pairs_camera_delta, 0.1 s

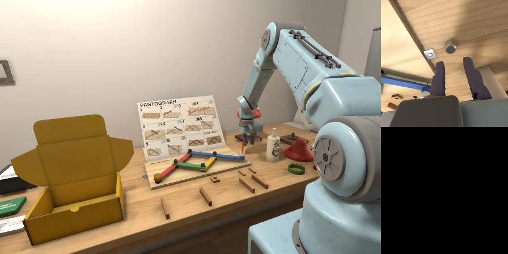R 266 76 893, 5 96 29, 97 -12 22, 29. Base. Camera 403, -5 -96 -29

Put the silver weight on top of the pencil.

position x=+0 y=+3 z=+1 rotation rx=+0.1 ry=+0.0 rz=+0.0
